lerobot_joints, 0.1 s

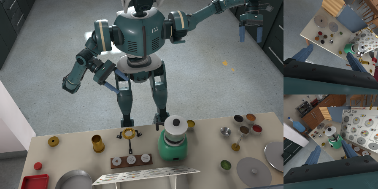R joints 30 40 3 137 -99 86 13, 403 -160 390, 53 70 -48, 72 -67 -19, 68. L joints 81 118 -46 110 -64 82 15, 303 511 468, 63 -11 -77, 17 -95 27, 110. Torso joints 418. Base. Camera 1149 -191 1107, -68 11 -73, 19 98 -2
{"right_j1.pos": 29.8, "right_j2.pos": 40.2, "right_j3.pos": 3.0, "right_j4.pos": 136.8, "right_j5.pos": -99.5, "right_j6.pos": 86.0, "right_j7.pos": 13.4, "right_grip.pos": 62, "left_j1.pos": 80.6, "left_j2.pos": 118.4, "left_j3.pos": -46.3, "left_j4.pos": 110.1, "left_j5.pos": -64.4, "left_j6.pos": 82.2, "left_j7.pos": 15.5, "left_grip.pos": 100, "t1.pos": 418.4, "forward.pos": 0.0, "left.pos": 0.0, "turn_left.pos": 0.0}

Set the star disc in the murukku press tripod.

{"right_j1.pos": 28.8, "right_j2.pos": 41.3, "right_j3.pos": -2.1, "right_j4.pos": 133.9, "right_j5.pos": -106.7, "right_j6.pos": 86.7, "right_j7.pos": 17.3, "right_grip.pos": 62, "left_j1.pos": 80.6, "left_j2.pos": 118.4, "left_j3.pos": -46.3, "left_j4.pos": 110.1, "left_j5.pos": -64.4, "left_j6.pos": 82.2, "left_j7.pos": 15.5, "left_grip.pos": 100, "t1.pos": 418.4, "forward.pos": -0.1, "left.pos": -0.2, "turn_left.pos": 0.0}
